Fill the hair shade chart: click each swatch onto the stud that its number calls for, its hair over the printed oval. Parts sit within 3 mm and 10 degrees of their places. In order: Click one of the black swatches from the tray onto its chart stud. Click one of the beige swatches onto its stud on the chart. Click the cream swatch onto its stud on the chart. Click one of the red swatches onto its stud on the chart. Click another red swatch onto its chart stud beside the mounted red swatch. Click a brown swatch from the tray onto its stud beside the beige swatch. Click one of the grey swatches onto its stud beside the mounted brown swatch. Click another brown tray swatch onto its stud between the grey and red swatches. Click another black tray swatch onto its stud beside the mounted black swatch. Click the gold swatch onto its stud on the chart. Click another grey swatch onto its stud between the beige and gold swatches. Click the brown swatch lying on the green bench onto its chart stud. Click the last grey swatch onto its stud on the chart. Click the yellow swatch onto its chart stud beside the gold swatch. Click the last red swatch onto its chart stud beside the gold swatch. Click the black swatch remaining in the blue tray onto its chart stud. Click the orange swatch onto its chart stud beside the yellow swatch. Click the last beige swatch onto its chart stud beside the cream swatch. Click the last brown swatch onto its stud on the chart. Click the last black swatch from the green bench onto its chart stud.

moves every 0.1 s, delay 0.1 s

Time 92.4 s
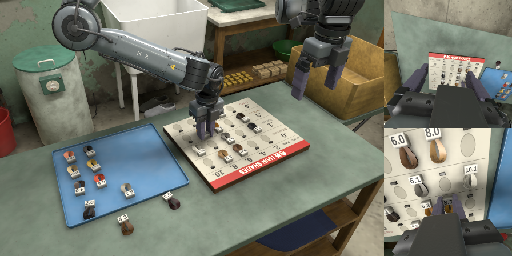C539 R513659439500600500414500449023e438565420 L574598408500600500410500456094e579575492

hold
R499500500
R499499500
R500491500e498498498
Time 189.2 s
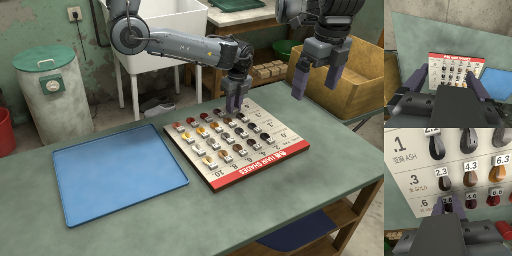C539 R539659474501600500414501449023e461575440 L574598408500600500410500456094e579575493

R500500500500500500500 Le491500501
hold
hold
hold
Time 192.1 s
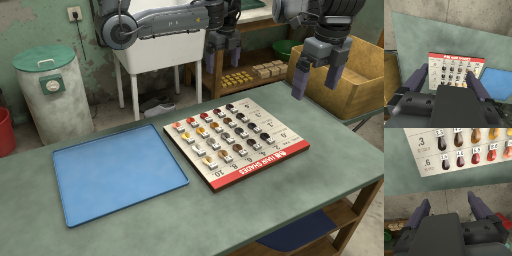C539 R529629495500600500414500449094e452575448 L574598408500600500410500456094e576575493

hold
hold
hold
hold
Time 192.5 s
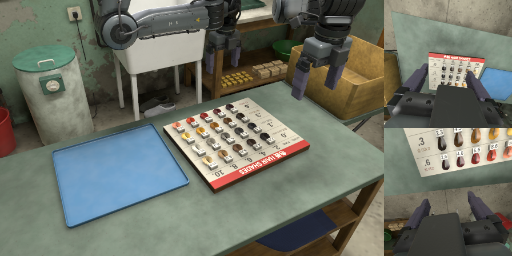C539 R529629495500600500414500449094e452575448 L574598408500600500410500456094e576575493

done
